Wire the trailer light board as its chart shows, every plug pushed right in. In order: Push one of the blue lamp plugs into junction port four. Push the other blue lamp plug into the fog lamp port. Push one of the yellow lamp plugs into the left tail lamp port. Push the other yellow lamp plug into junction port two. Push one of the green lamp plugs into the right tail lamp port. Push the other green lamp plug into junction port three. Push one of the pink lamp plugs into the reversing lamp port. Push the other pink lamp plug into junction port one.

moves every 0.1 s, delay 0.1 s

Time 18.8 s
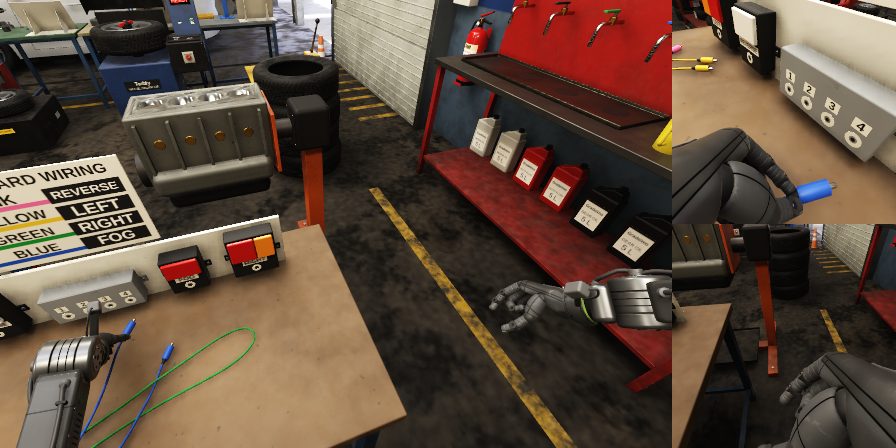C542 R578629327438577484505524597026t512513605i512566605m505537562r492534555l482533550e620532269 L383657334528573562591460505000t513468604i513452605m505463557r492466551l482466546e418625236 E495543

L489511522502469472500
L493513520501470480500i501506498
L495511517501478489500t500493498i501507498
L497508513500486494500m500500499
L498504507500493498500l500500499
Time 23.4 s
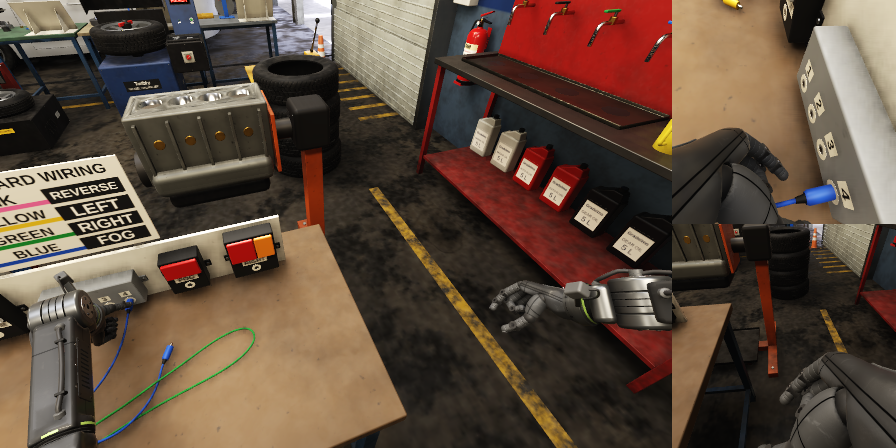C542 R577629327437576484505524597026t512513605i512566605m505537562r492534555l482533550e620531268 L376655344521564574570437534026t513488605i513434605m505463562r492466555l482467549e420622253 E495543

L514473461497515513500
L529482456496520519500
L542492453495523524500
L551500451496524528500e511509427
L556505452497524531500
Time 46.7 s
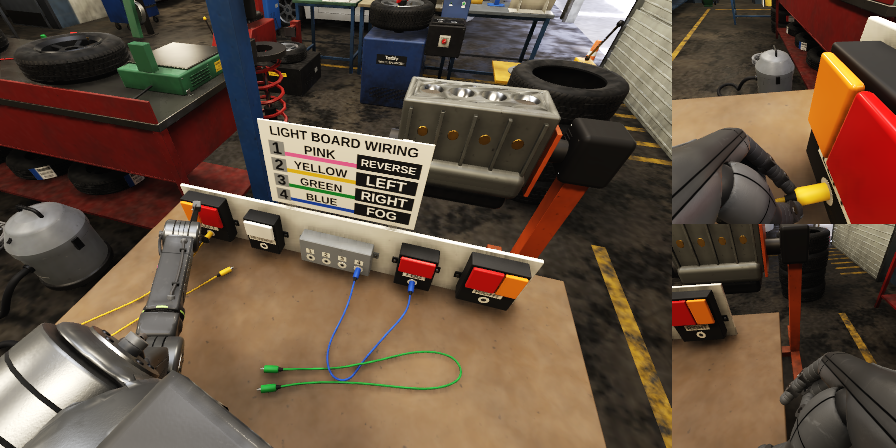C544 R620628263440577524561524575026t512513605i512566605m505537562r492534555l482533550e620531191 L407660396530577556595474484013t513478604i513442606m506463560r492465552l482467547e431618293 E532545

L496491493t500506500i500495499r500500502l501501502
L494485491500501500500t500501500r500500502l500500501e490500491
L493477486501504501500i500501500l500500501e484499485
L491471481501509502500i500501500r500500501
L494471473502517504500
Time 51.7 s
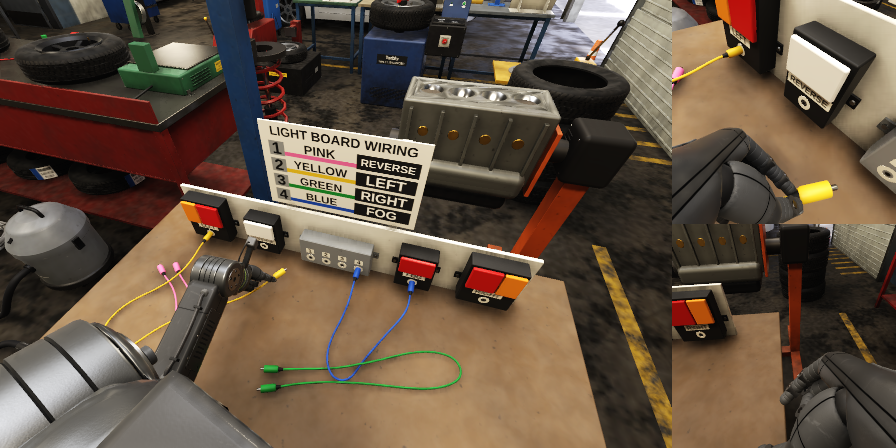C544 R620628263440577524561524575026t512513605i512566605m505537562r492534555l482533550e620531192 L467654359568570523568452445000t513468605i513452606m506463557r492466551l482466546e434626263 E532545

L563503488490473487500e521506511
L552510498492470489500e524505516
L538515511494471491500e522504522
L526517519496474493500e517501527
L515515520498481496500e512500524
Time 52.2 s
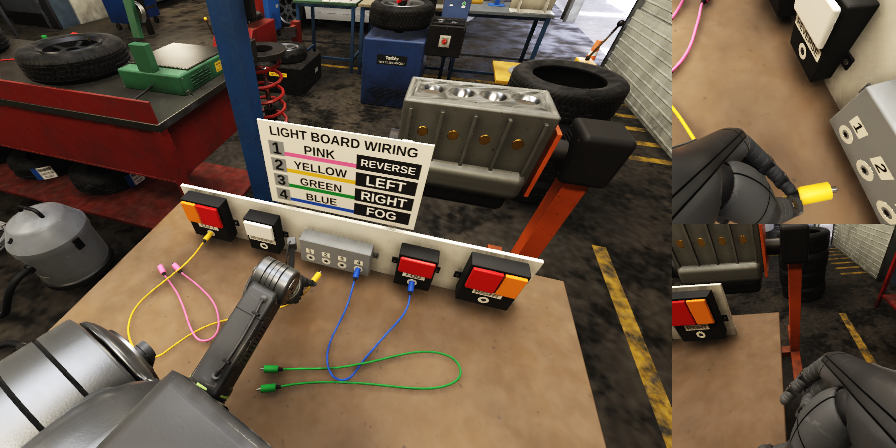C544 R620628264440576524561524575026t512513605i512566605m505537562r492534555l482533550e619531192 L487658359565563542575437478000t513468605i513452606m506463557r492466551l482466546e442628269 E532545

L507510516499488498500
L503505509
hold
hold
L499500500
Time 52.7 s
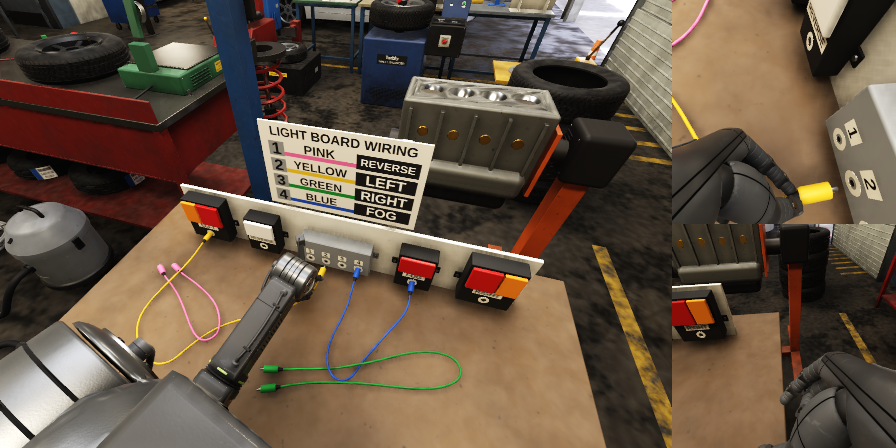C544 R620628263440576524561524575026t512513605i512566605m505537562r492534555l482533550e619531191 L489661364562563548576436487000t513468605i513452606m506463557r492466551l482466546e444628273 E532545

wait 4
L498500500
hold
hold
L498499500
hold
hold
hold
L501500503501499499500
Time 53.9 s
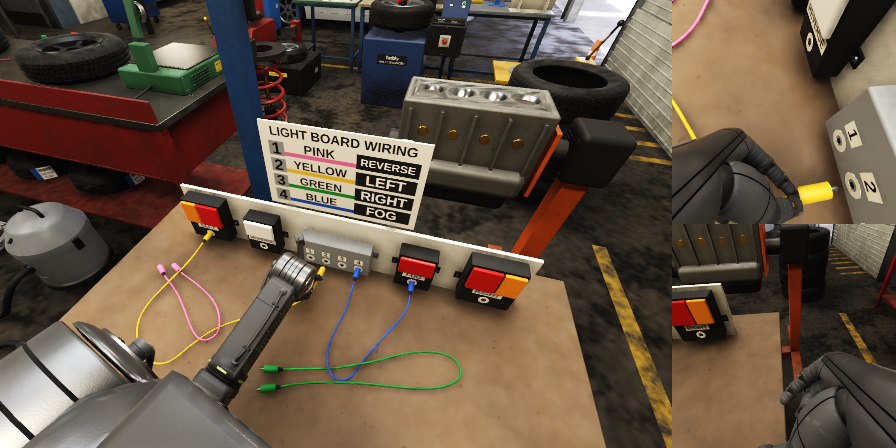C544 R620628263440576524561524575026t512513605i512566605m505537562r492534555l482533550e620531191 L488661364562563548576436486000t513468605i513452606m506463557r492466551l482466546e444628273 E532545

L502500506501498499500
L503500508
L502500508
L501500507501499500500
L501499506
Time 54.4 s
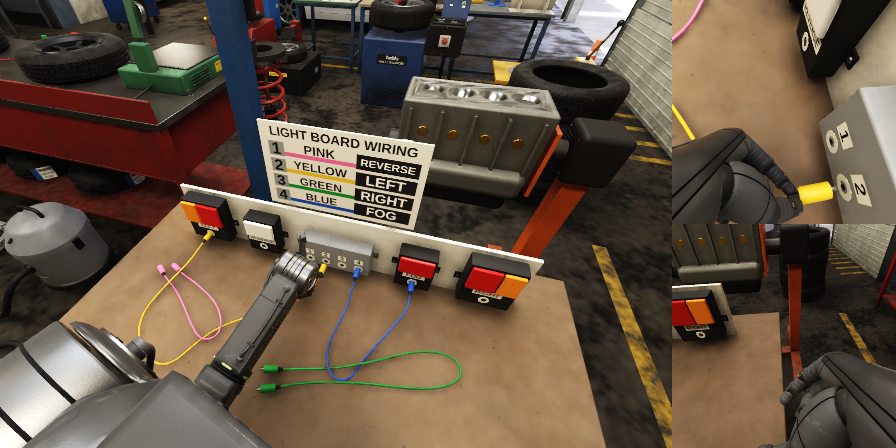C544 R620628263440576524561524575026t512513605i512566605m505537562r492534555l482533550e619531191 L489661367561562549575435487000t513468605i513452606m506463557r492466551l482466546e446628275 E532545

L501499505
L501499504
hold
hold
hold
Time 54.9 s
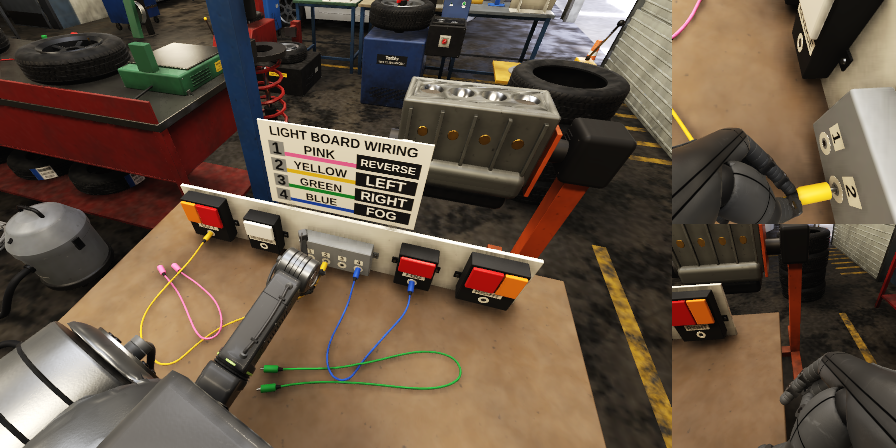C544 R620628263440576524561524575026t512513605i512566605m505537562r492534555l482533550e620531192 L490661368561562550575436487000t512468605i513452606m506463557r492466551l482466546e447628277 E532545

L500500503t501492498i501508497m500500501
L501499505t501488496i502512495m500500499r500499499l500500499
L503499506t502485495i503515494m500500498r500499498l500500498
L503499507t503484494i503517493
L504499507m500500498r500499498l500499498
L504499508m500500498
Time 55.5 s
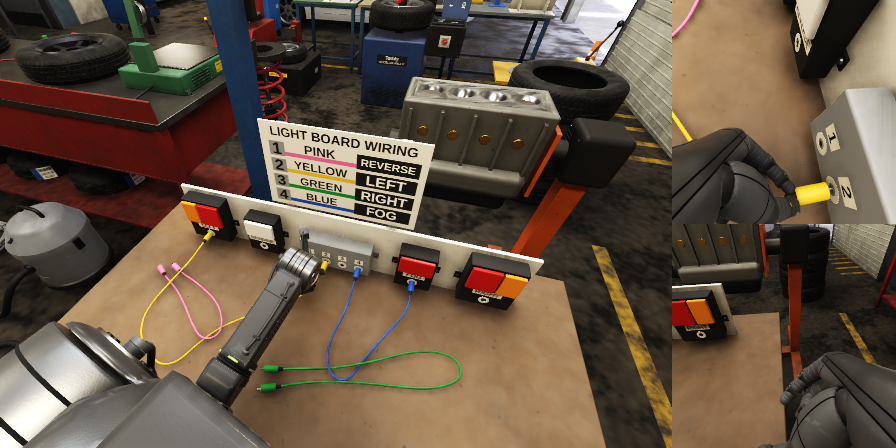C544 R620628264440576524561524575026t512513605i512566605m505537562r492534555l482533550e620531192 L491661370561562550576436487000t510466604i513452606m506463555r492465549l482466544e448628278 E532545

L504499509
L504499509
hold
hold
hold
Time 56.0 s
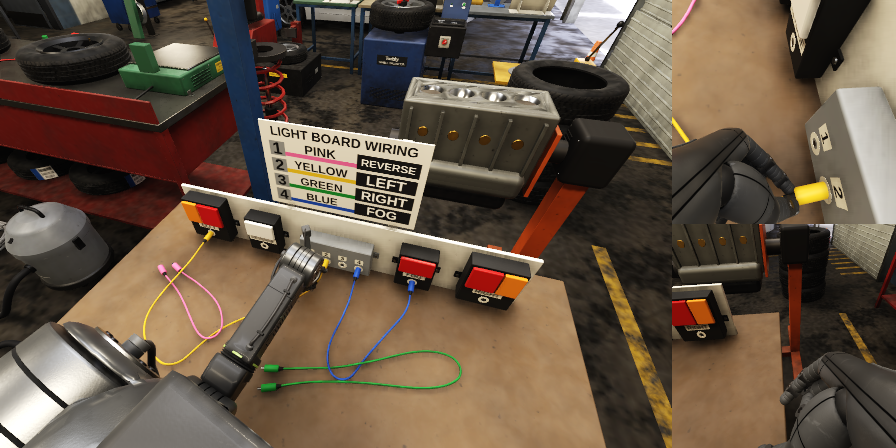C544 R620628264440576524561524575026t512513605i512566605m505537562r492534555l482533550e620531192 L491661371561562550576436488000t510466604i513452606m506463553r492464548l481465543e449628280 E532545

R496501501500499499500 L502499502i503517494m500499499r499500499
R493501500501499499500 L501500499t504494497i502509496m500500501r499500501l500500501
R490502500501498499500 L500500497t503510500i500494499m499501506r500500503l501503503
R488502499502498498500 L499500497t502520501i499484500m499501505r500501505l501502506
R483503497503496497500 L498498496t501522501i499483500m499500507l500501503
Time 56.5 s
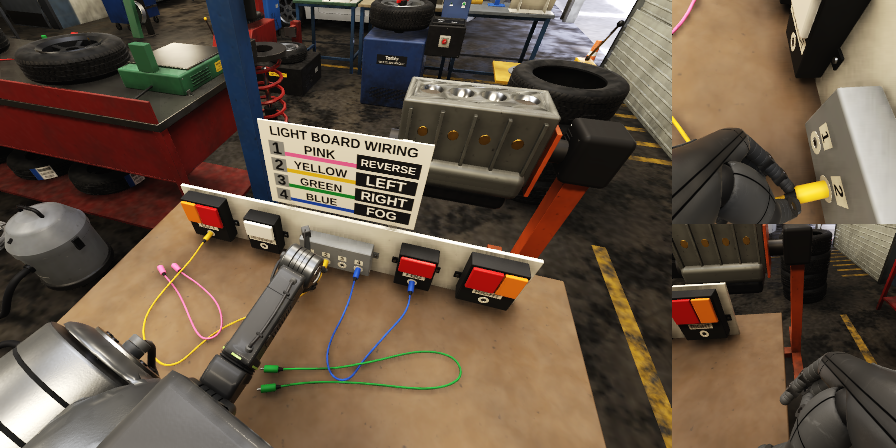C544 R618628263441577524560522576026t512513605i512566605m505537562r492534555l482533550e620532189 L491660370561562550576436487006t513474604i513445605m505464558r492465550l482467546e449628278 E532545

R478504496503495497500 L495496495t500514500i499487500m500500504l500500502
R473505495504493496500 L491490494i500496500r500500502l500500501
R471505495504493496500 L487485493500502500500m500500502e485498498
R469506495504491496500 L482480493500508500500m500500501r500500502l500500501
R467506495504490496500 L480476492500516500500l500500501
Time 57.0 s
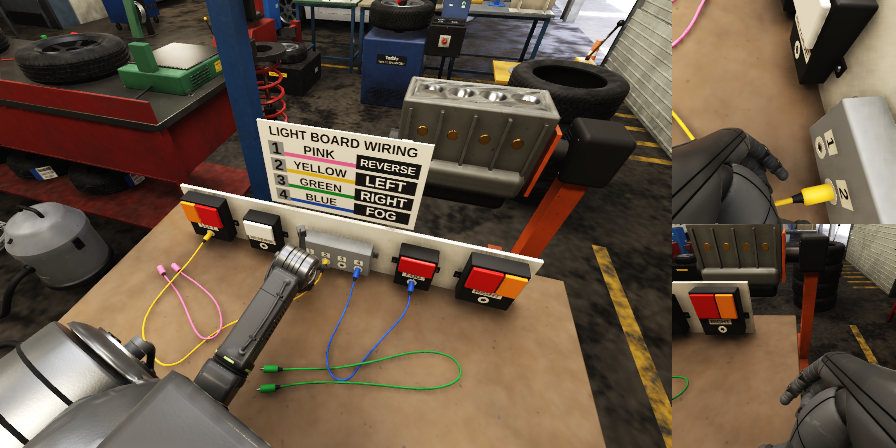C544 R608631262443579523555516582026t512513605i512566605m505537562r492534555l482533550e619538182 L488657368562562549575436486026t512487604i513434606m505464562r491465554l482467549e444628277 E532545

R465507495504489496500 L480474493501528500500l501500501e448484509
R464507495505488496500 L482474493501539501500r500501501e428469521
R464507495504487496500 L486476493502547501500e414450534
R464507495504486497500 L488478494502552502500e421442538
R465507495504485497500 L490481494503554502500e439444535
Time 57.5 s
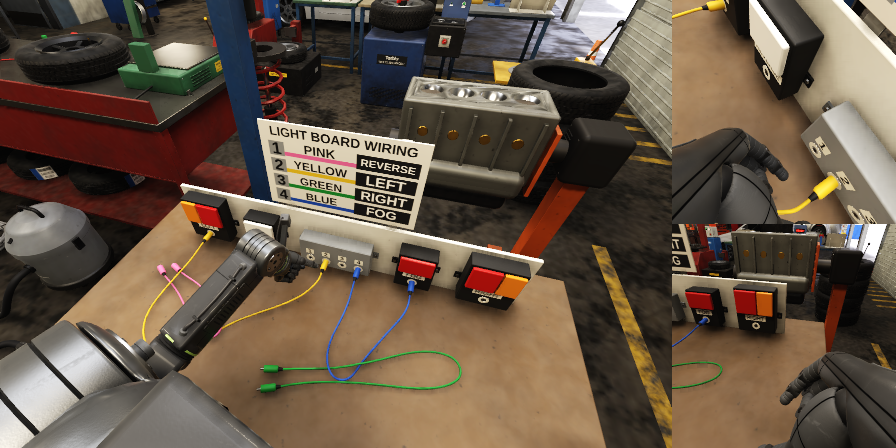C544 R595634260444581518541508591026t512513605i512566605m505537562r492534555l482533550e619545178 L483647364577562515560438450026t512488604i513434606m505464562r492466555l482467550e419615285 E532545

R466507495504485497500 L491482494504555502500
R468507495504484498500 L493482494506555502500
R470507495503485498500 L494481493509555502500
R471507495503485498500 L493478491513553501500
R472506496502485498500 L493476489517551499500
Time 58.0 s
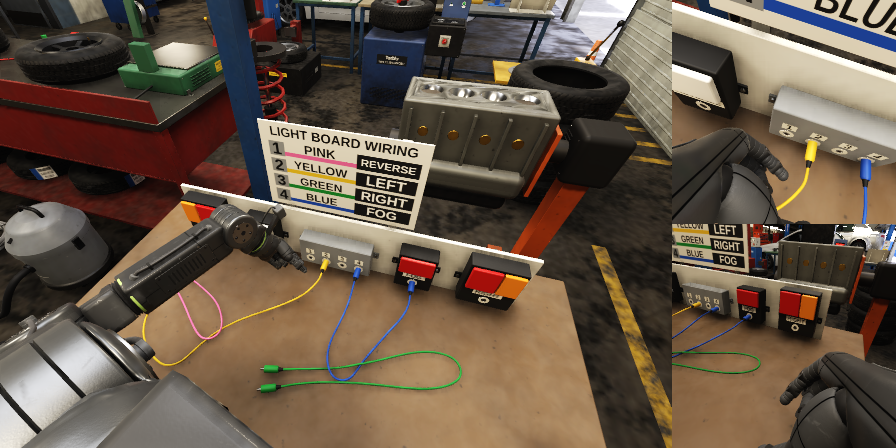C544 R582637258444582510521503598026t512513605i512566605m505537562r492534555l482533550e620550180 L480641360566567465511446417026t512488604i513434606m505464562r492466555l482467550e406599295 E532545

R477505496502487499500 L492474486521546497500
R482503497501490499500 L491474484523539495500
R486502497501492500500 L492477485521529494500
R488502498501494500500 L493482488517519494500
R492501498501496500500 L495489492511510496500
